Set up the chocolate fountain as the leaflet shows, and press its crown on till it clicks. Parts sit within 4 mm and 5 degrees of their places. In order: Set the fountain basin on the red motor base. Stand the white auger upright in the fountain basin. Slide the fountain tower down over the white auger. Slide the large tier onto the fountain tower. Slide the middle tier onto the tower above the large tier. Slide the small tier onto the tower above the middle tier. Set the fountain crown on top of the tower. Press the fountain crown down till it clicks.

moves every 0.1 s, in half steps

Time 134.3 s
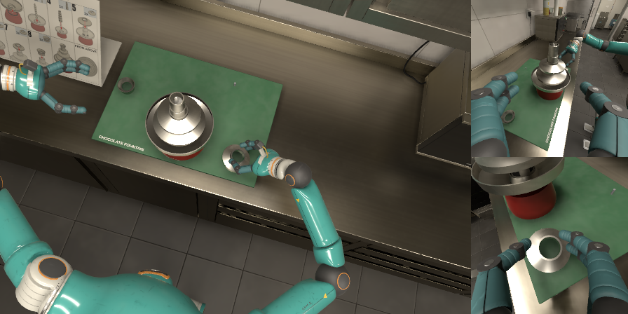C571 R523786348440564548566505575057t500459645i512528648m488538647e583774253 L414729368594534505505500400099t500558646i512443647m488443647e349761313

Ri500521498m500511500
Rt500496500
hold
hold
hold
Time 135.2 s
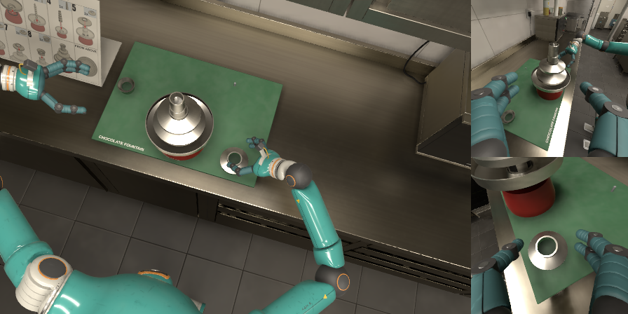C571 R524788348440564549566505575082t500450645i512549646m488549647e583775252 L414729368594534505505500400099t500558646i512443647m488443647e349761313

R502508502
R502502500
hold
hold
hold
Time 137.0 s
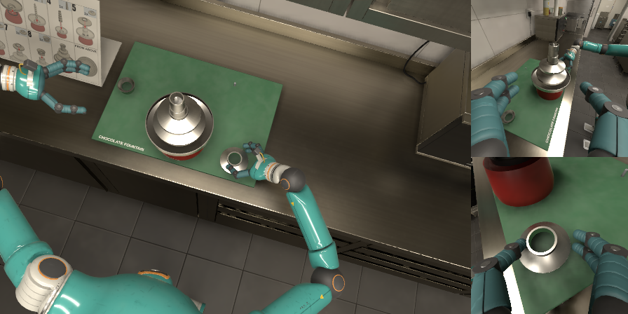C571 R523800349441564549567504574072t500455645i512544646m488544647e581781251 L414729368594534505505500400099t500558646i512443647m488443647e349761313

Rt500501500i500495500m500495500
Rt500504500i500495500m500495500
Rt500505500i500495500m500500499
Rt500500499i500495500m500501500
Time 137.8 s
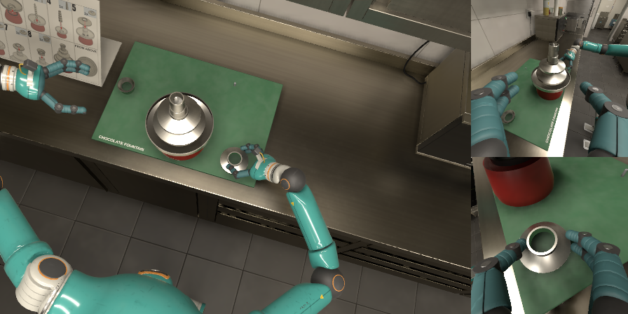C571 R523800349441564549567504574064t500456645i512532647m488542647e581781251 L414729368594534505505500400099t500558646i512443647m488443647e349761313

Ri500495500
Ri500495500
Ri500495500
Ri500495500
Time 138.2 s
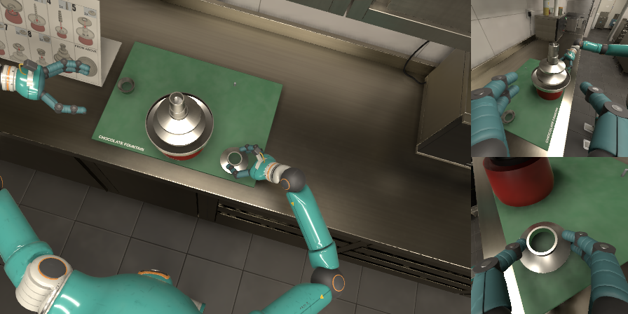C571 R523800349441564549567504574062t500456646i512527647m488542647e581781251 L414729368594534505505500400099t500558646i512443647m488443647e349761313

Ri500495500
Ri500495500
Ri500495500
Ri500495500
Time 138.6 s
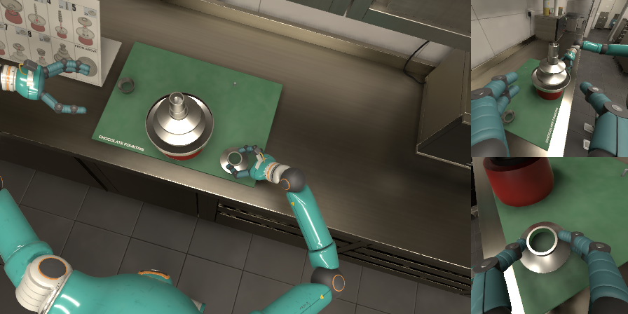C571 R523800349441564549567504574059t500456646i512521647m488542647e581781251 L414729368594534505505500400099t500558646i512443647m488443647e349761313

Ri500495500
Ri500495500
Ri500499500
Rt500505500i500498499m500497500
Rt500509500i500495498m500494500
Rt500511499i500493497m500492499
hold
Rt500511498i500491497m500491499
hold
Rt500510499i500492498
R500498500
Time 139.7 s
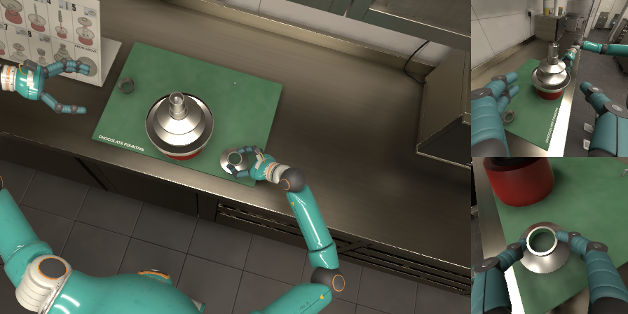C571 R523800349441564549567504574053t500458645i512517646m488540646e581781251 L414729368594534505505500400099t500558646i512443647m488443647e349761313

R500484500
R500468500
R498454500500498500500t500511499i500491498m500493500
R494446498t500510499i500489497m500494500
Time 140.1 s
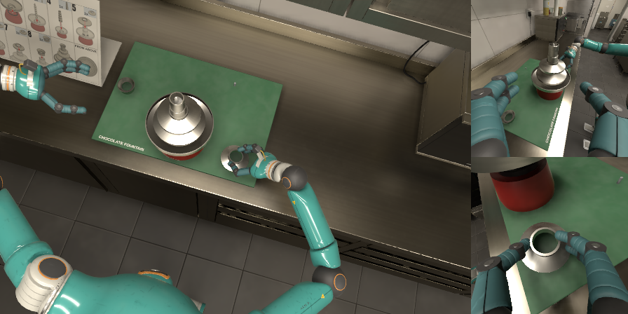C571 R522794349440564549566504575045t500463645i512517647m488533646e582778252 L414729368594534505505500400099t500558646i512443647m488443647e349761313

R494450498t500510498i500487496
R496462496t500510498i500484495
R498478498
Rt500510499i500483494
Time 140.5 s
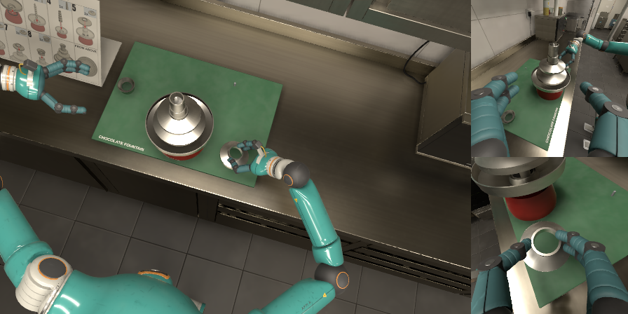C571 R521786348440564549566504575042t500464645i512517648m488529646e582774254 L414729368594534505505500400099t500558646i512443647m488443647e349761313

hold
hold
R496480500
R490456500502498498500
R484432502
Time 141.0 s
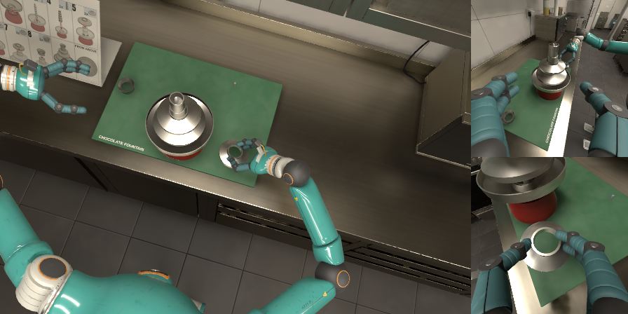C571 R520781348440564549566504575042t500464645i512517648m488529646e582772255 L414729368594534505505500400099t500558646i512443647m488443647e349761313

R480416506502498498500
R478406512500496498500
R476404514500496498500
R474404516
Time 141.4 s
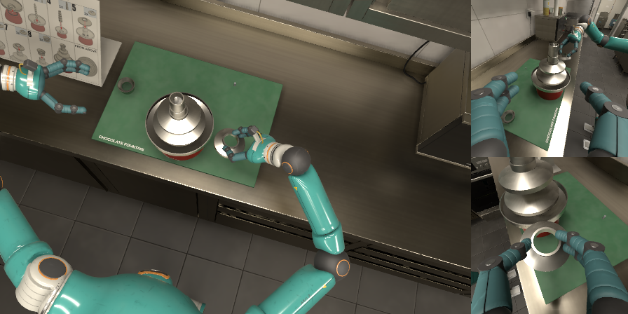C571 R516761350440564548564502577041t500464645i512517648m488529646e579762264 L414729368594534505505500400099t500558646i512443647m488443647e349761313

R472404518502498498500i500482493
R470406520502496498500
R466408522
R458412523502498498500
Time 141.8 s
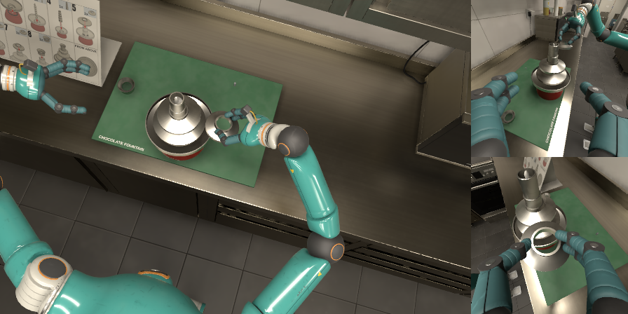C571 R509740354440564547562501578041t500464645i512517648m488529646e571749274 L414729368594534505505500400099t500558646i512443647m488443647e349761313

R452416527502498498500
R442422531502498498500
R434434533502498498500
R428454533502496498500
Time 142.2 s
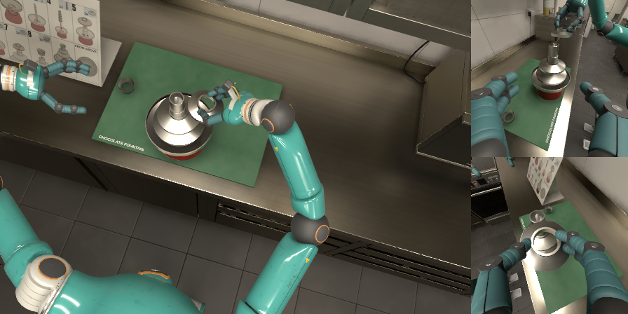C571 R496724361440565546560499580041t500464645i512517648m488529646e557735283 L414729368594534505505500400099t500558646i512443647m488443647e349761313

R424472535
R432496529502498498500
R444516523
R466528514
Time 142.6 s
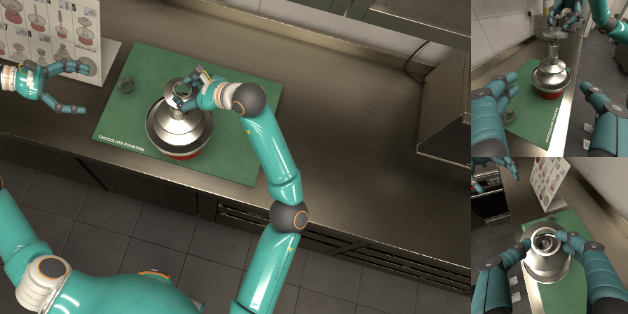C571 R481722367440566545558498581041t500464645i512517648m488529646e544730289 L414729368594534505505500400099t500558646i512443647m488443647e349761313

R484530508502500500500
R494520502
hold
hold
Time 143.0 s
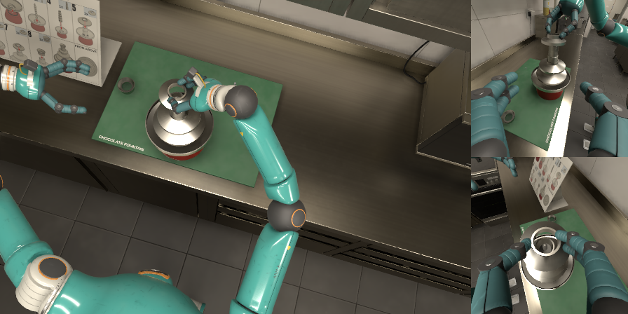C571 R479726368440565546558497581041t500464645i512517648m488529646e544733290 L414729368594534505505500400099t500558646i512443647m488443647e349761313

hold
hold
R500500498500500494500
R498498496502500488500
R494496496502500488500
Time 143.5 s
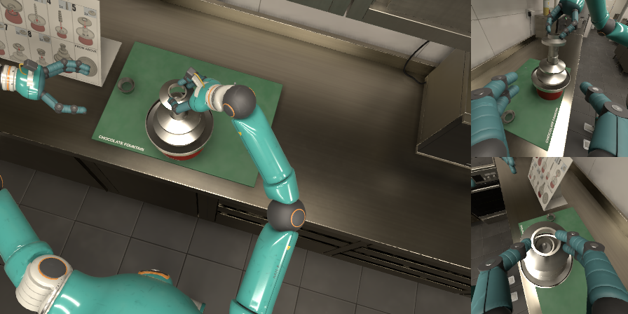C571 R479726368443568546558494581041t500464645i512517648m488529646e544732289 L414729368594534505505500400099t500558646i512443647m488443647e349761313

R494498496502500490500
R498498498500500492500
hold
hold
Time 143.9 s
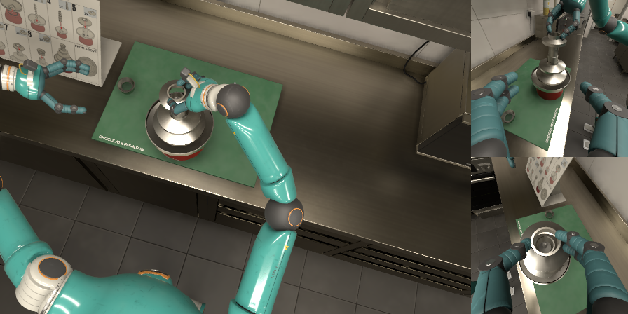C571 R478726367447571547558490581041t500464645i512517648m488529646e542729290 L414729368594534505505500400099t500558646i512443647m488443647e349761313

hold
hold
R498512500m500500501
R496526500
R498532500
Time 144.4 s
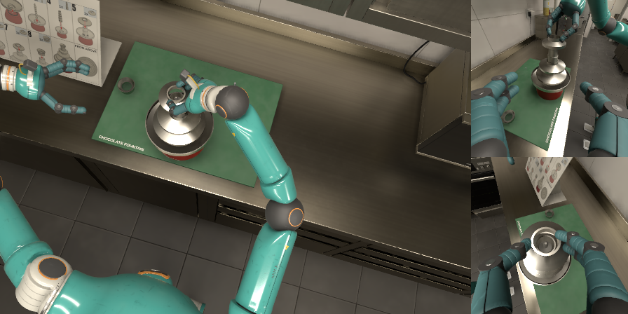C571 R478729367447571547558490581042t500464645i512517648m488529647e543731290 L414729368594534505505500400099t500558646i512443647m488443647e349761313

R500532500
R500534500
R500540500
R500536498
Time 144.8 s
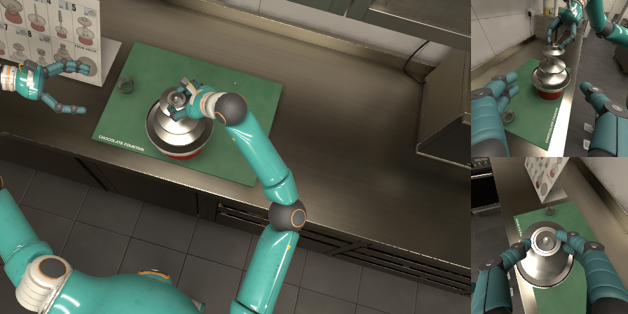C571 R478736368447570547558490581042t500464645i512517648m488529647e546736290 L414729368594534505505500400099t500558646i512443647m488443647e349761313

R500534498i500483493m500500499
R500540500
R500542502496498498500t500511498i500485495m500497498
R500520500
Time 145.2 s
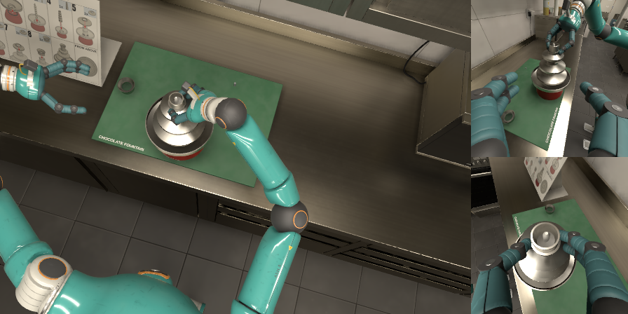C571 R478741368446570547558490581042t500464646i512518648m488529646e548740289 L414729368594534505505500400099t500558646i512443647m488443647e349761313

hold
hold
hold
hold
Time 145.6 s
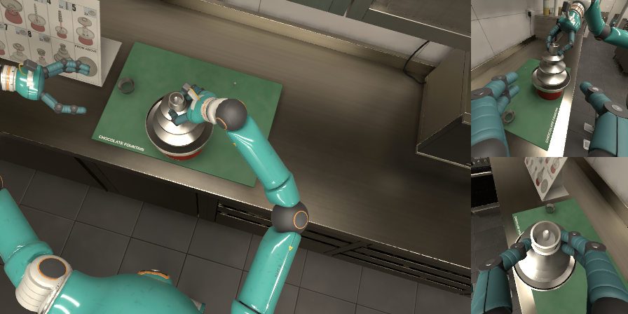C571 R478742368446570547558490581041t500464645i512519648m488527645e548740289 L414729368594534505505500400099t500558646i512443647m488443647e349761313

R498496500
R498482500
R498470500500500500500
R500460500
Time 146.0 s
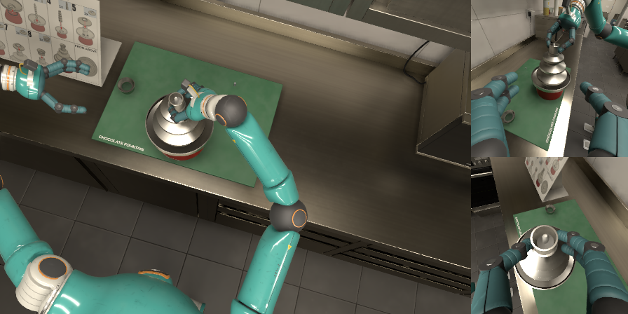C571 R478738368446571546558491581039t500466645i512517648m488526645e546738290 L414729369594534505505500400099t500558646i512443647m488443647e349761313

R500460498t500510498i500484495m500498500
R500460498
R500470500t500509498m500497500
R500478500t500506499i500494499m500496500
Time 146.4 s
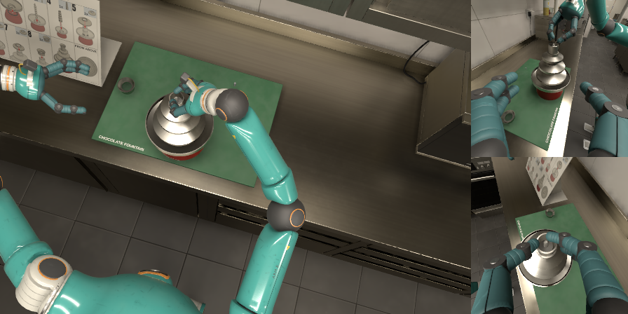C571 R477730367446570546558490581020t500476643i512502644m488524645e544733290 L414729368594534505505500400099t500558646i512443647m488443647e349761313

R502486500t500496502i500505503m500503502
Rt500500502i500502503m500498501
Rt500501502m500498501
R500500500
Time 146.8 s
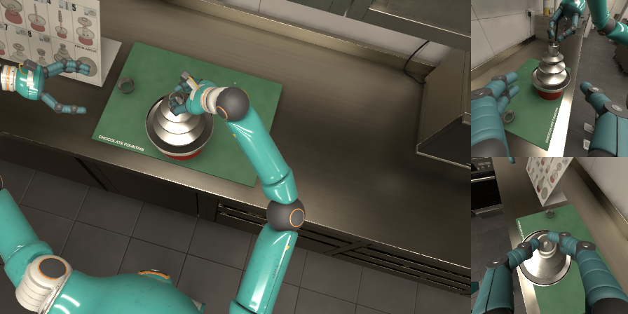C571 R478729367446570546558490581020t500477645i512504646m488523646e543731290 L414729368594534505505500400099t500558646i512443647m488443647e349761313

Rt500504500m500496500
Rt500504500m500496500
Rt500504500m500496500
Rt500504500m500496500
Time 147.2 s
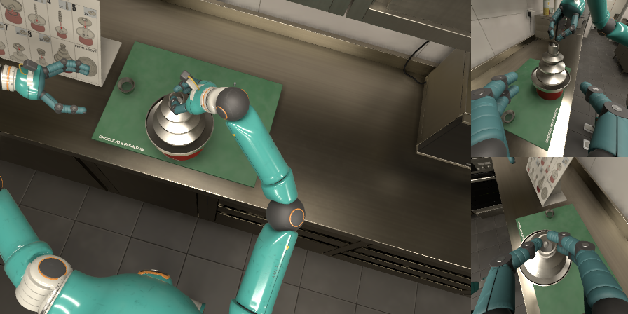C571 R478729367446570546558490581013t500481645i512504646m488518646e543731290 L414729368594534505505500400099t500558646i512443647m488443647e349761313

Rt500504500m500496500
Rt500504500m500496500
Rt500504500m500496500
Rt500504500m500496500
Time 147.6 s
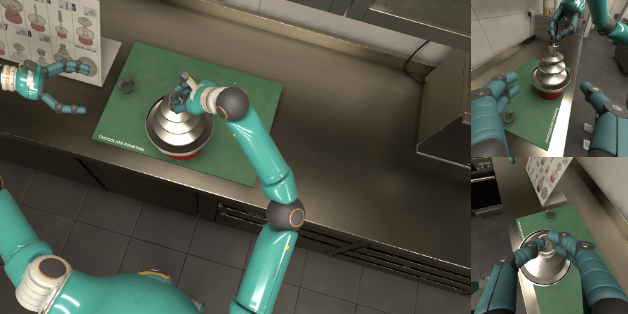C571 R478729367446570546558490581006t500486645i512504646m488514646e543731290 L414729368594534505505500400099t500558646i512443647m488443647e349761313

Rt500504500m500496500
Rt500504500m500496500
R502496498t500495500i500513500m500504500 L500504502500498500500t500494500i500506500m500505500
R508480494t500485500i500521500m500514500 L502514508498492504500t500488500i500512500m500511500
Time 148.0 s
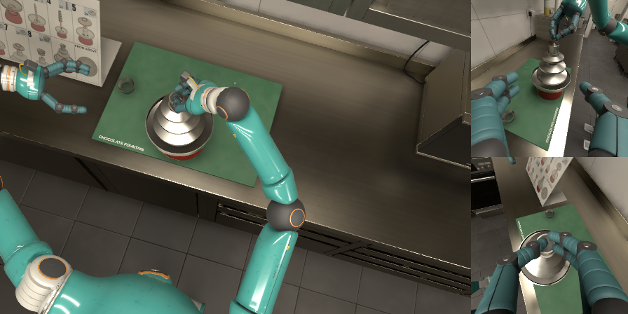C571 R478728367446570546558490581007t500487645i512509646m488513646e544731289 L414729369594534506507500400094t500556646i512445647m488445647e349761313

R518466486500500502500t500495500i500510500m500504500 L506526518496484508500i500512500m500511500
R532462478502500506500t500492500i500511500m500508500 L508540526496476510500t500492500i500510500m500511500
R548466471506500512500t500488500i500514500m500512500 L510550532496472512500t500496500i500505500m500505500
R571476463508500518500t500486500i500515500m500514500 L512554534494470514500t500499500i500501500m500501500
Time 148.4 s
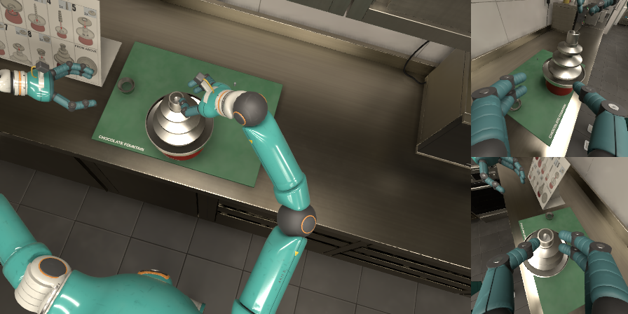C571 R486720362442565549558492581035t500473645i512525647m488525646e550730286 L415739375588542522525497403073t500546646i512456647m488456647e346763310

R587488455508500520500 L512554536494468514500t500495500i500510499m500509499
R593502449508500522500i500505500 L512554536494466514500t500501500i500501500m500502500
R591512445510500522500t500498500 L512554536494468514500t500496500i500504500m500504500
R587524441510500522500m500501500 L512554536494468516500t500500499i500496500m500497500
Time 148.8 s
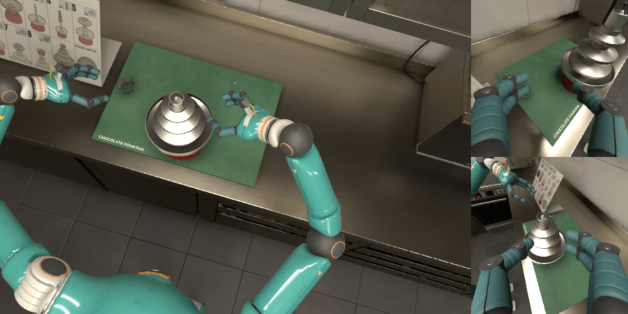C571 R506721350433551554560495580049t500466645i512533647m488532646e570742274 L418751384575553539548496413067t500544646i512460647m488460647e343763307

R579532439508498522500 L514554536494468516500t500499500m500498500
R571536437508498520500 L514552536494468514500
R563532441508500518500 L513554538494468514500i500499500
R547520457506500514500 L514552536496468514500
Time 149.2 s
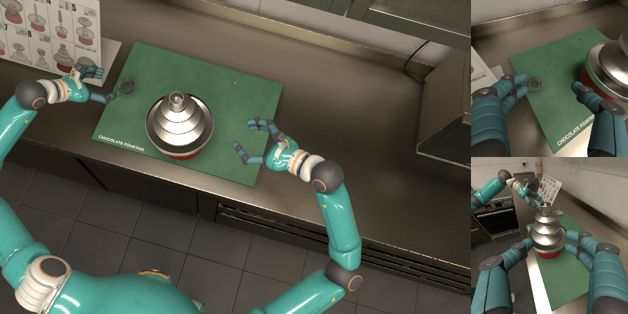C571 R521727337426537557561499580050t500466645i512533647m488533646e585757256 L420763393557563553569499427069t500543646i512457646m488458647e345761309

R532512472502498510500 L514554536496468514500
R516506488500498504500 L513556538494468514500
L513554538494468516500
R498500502500500500500 L513554538494468516500
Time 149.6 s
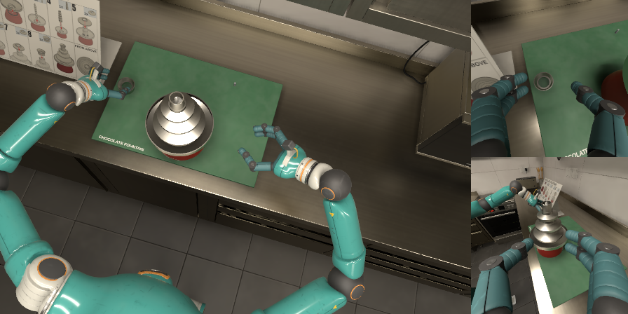C571 R524728334425534556560500580050t500466645i512533647m488533646e587760251 L423776402536571561584504446069t500543646i512457646m488458647e352762315

L515552538494468514500
L514552536494468514500
L512546532496472514500
L510536526498478510500
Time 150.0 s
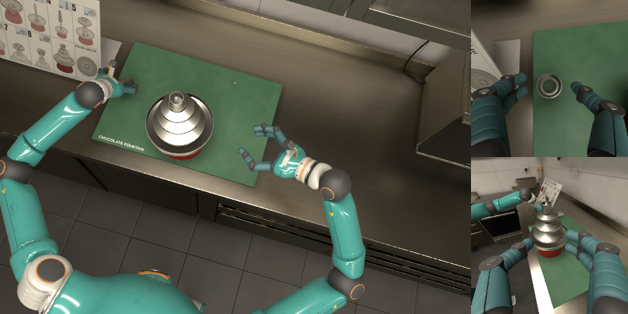C571 R524728335425534556560500580050t500466645i512533647m488533646e587760251 L425787410515576563593511466069t500543646i512457646m488458647e364765323

L506522516498486506500
L502510506
hold
L500500500
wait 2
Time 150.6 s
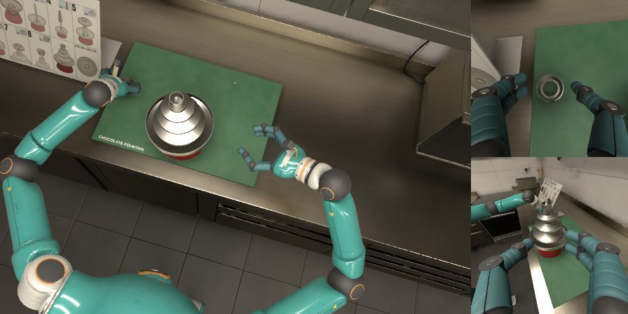C571 R524728335425534556560500580050t500466645i512533647m488533646e587760251 L425789411511577563594512469069t500543646i512457646m488458647e368766324

L500520504
L500538506500498500500
L500546506
L500542506
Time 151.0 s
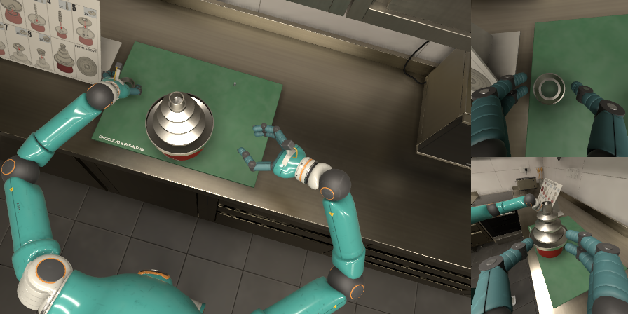C571 R524728335425534556560500580050t500466645i512533647m488533646e587760251 L425796412510577563595512470069t500543646i512457646m488458647e369769324

L498534504
L498526500
L500514500
L502504500
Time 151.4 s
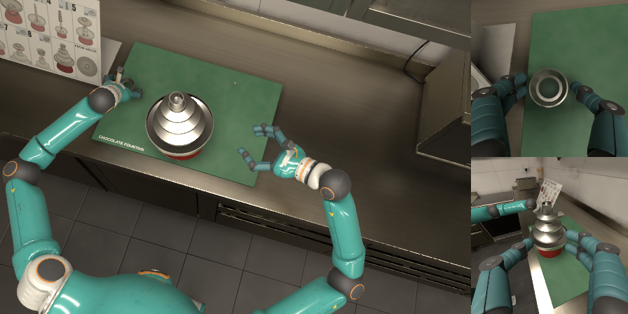C571 R524728335425534556560500580050t500466645i512533647m488533646e587760251 L425801413510576564595512470068t500543646i512457646m488458647e368771323

Lt500496500i500504500m500504500
Lt500495500i500505500m500505500
Lt500495500i500505500m500505500
Lt500495500i500505500m500505500
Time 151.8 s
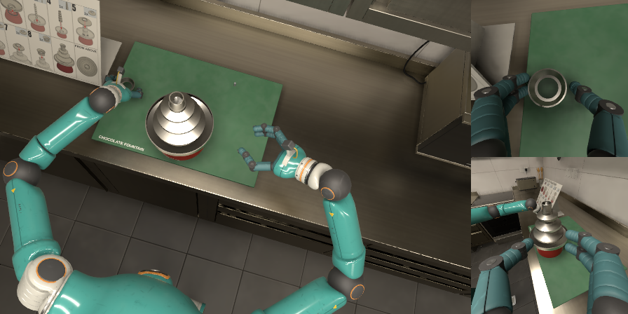C571 R524728335425534556560500580050t500466645i512533647m488533646e587760251 L425801413510577564595512470062t500540646i512461646m488462647e369772323

R500500500 Lt500495500i500505500m500505500
Lt500495500i500505500m500505500
Lt500495500i500500501m500505500
Lt500495500i500499500m500505500
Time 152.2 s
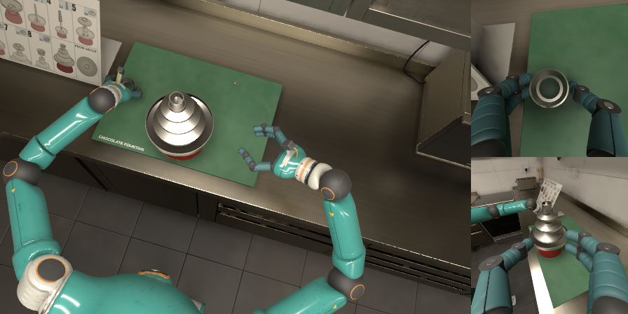C571 R524728334425534556560500580050t500466645i512533647m488533646e587760251 L425801413510577564595512470053t500536646i512465647m488467647e369772323

Lt500495500m500505500
Lt500494500m500505500
Lt500494500m500505500
Lt500494500m500505500
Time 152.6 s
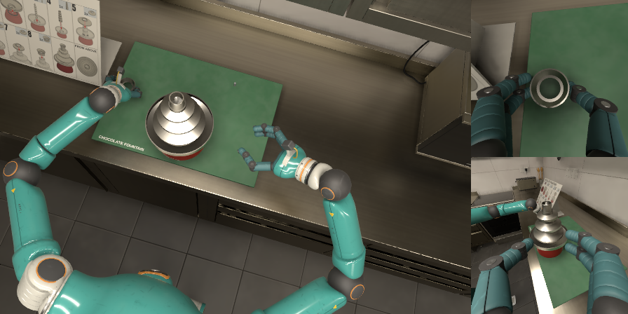C571 R524728334425534556560500580050t500466645i512533647m488533646e587760251 L425801413510577563595512470047t500532646i512464647m488472647e369772323

Lt500497499i500502500m500502500
Lt500494498i500504500m500504499
Lt500491497i500507499m500507498
Lm500508498
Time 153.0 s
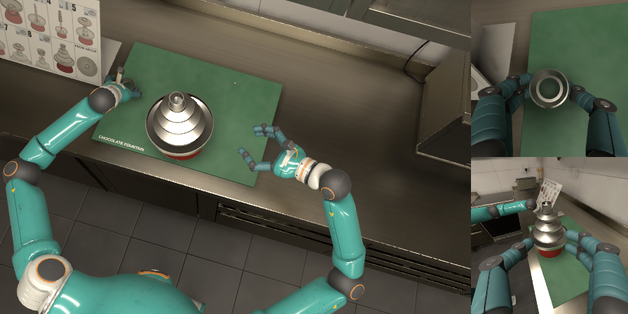C571 R524728335425534556560500580050t500466645i512533647m488533646e587760251 L425802413510577563595512470044t500530645i512466646m488472647e369772323

Lt500491498i500507499m500509498
hold
Lm500509498
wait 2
L500484500
L500466500500502500500
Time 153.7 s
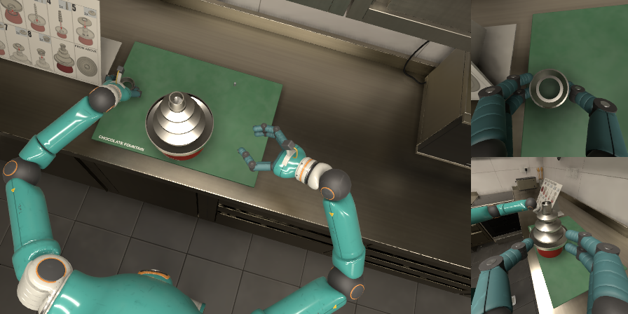C571 R524728335425534556560500580050t500466645i512533647m488533646e587760251 L425799413510577563595512470043t500530645i512466646m488472647e369771323

L500450496500510500500
L500444492500514500500
L500450492500514500500
L500462494500512500500
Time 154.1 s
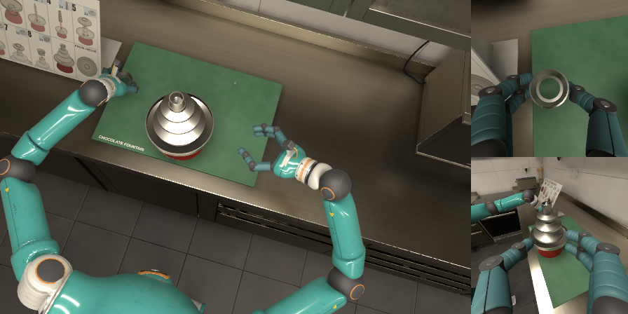C571 R524728334425534556560500580050t500466645i512533647m488533646e587760251 L425788411516576562591512461043t500530645i512467646m488472647e367766324

L500480496
L500494498500502500500
hold
L500500500
L500496500500502500500
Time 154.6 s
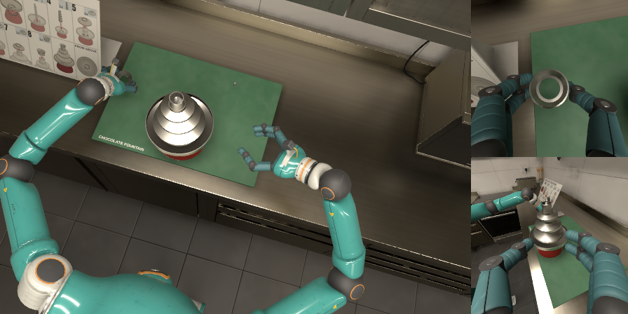C571 R524728335425534556560500580050t500466645i512533647m488533646e587760251 L425787411517576562591512459043t500530645i512467646m488472647e366765324

L502478494500506500500
L506458486500512500500e496488500
L514434476500522500500e498478502
L522420466498528502500
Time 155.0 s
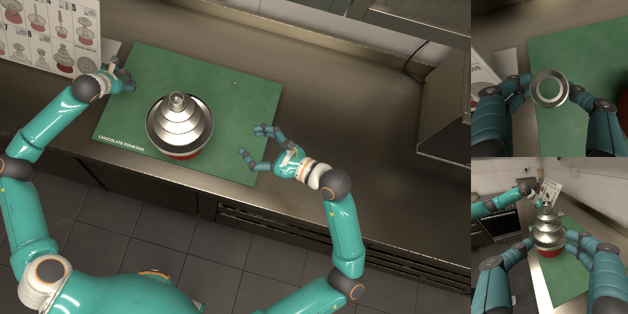C571 R524728335425534556560500580050t500466645i512533647m488533646e587760251 L427778408523576560586512451043t500530645i512467646m488472647e365762324

L529410460498532502500
L533412458498534500500
L535414456500534500500
L539414455500534500500
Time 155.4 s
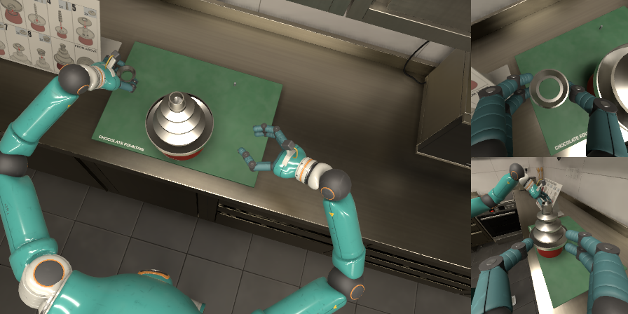C571 R524728335425534556560500580050t500466645i512533647m488533646e587760251 L435759398537577552571513431043t500530645i512467646m488472647e367753325

L547414455498534500500
L551420453498534502500
L555426453500534502500
L559428453500534500500
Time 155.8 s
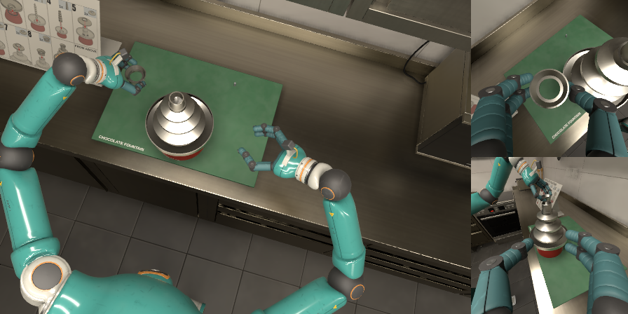C571 R524728335425534556560500580050t500466645i512533647m488533646e587760251 L446741387549577541550513415043t500530645i512467646m488472647e374744328

L565434451498534500500
L569442451498532502500
L573452453500530502500
L571464457500530500500
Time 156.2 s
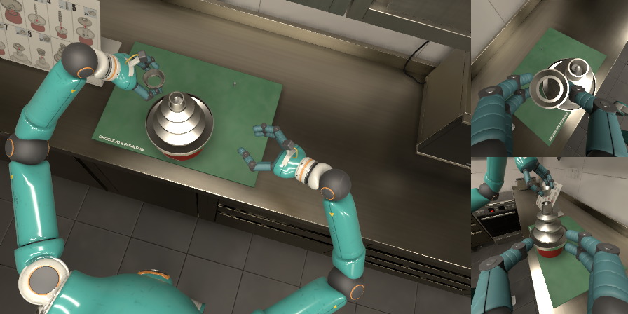C571 R524728335425534556560500580050t500466645i512533647m488533646e587760251 L461728376557578527527513405043t500530645i512467646m488472647e387736331

L560480465498526500500
L550496473500520500500e544500507
L536512480500516498500e526514506
L522524488500512498500
